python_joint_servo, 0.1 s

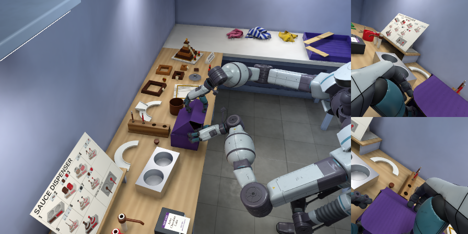R joints 93 42 -56 103 50 -90 49, 798 -176 227, -7 0 -100, 100 -1 -7, 63, tips 22 16 153, 30 99 154, 6 100 155. L joints 88 23 -81 107 1 -94 153, 799 -69 136, 70 -43 -57, -52 -85 0, 23, tips 21 -36 153, 30 -80 155, 5 -80 154. Torso joints 450. Base. Camera 684 1038 1234, 15 -74 -66, -98 -19 -1
right.servo_j([1.630, 0.733, -0.975, 1.800, 0.881, -1.574, 0.861])
right.gripper.move(0.063)
right.move_thumb(0.022, 0.016, 0.153)
right.move_index(0.030, 0.099, 0.154)
right.move_middle(0.006, 0.100, 0.155)
left.servo_j([1.537, 0.395, -1.412, 1.868, 0.023, -1.648, 2.679])
left.gripper.move(0.023)
left.move_thumb(0.021, -0.036, 0.153)
left.move_index(0.030, -0.080, 0.155)
left.move_middle(0.005, -0.080, 0.154)
torso.move(0.450)
base.move(0.000, 0.000, 0.000)

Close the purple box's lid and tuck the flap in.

right.servo_j([1.630, 0.733, -0.975, 1.800, 0.882, -1.575, 0.861])
right.gripper.move(0.062)
right.move_thumb(0.021, 0.017, 0.153)
right.move_index(0.030, 0.099, 0.155)
right.move_middle(0.006, 0.099, 0.155)
left.servo_j([1.536, 0.398, -1.411, 1.874, 0.023, -1.652, 2.678])
left.move_thumb(0.022, -0.036, 0.153)
